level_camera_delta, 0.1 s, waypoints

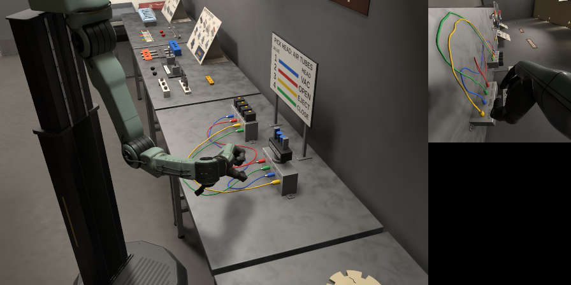R 73 843 1166, 69 65 32, -20 -25 95, 15, tips 22 32 129, 23 80 130, 8 52 89, -14 48 79. Base. Camera 1862, -2 53 85, 100 4 0

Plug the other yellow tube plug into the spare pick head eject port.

done
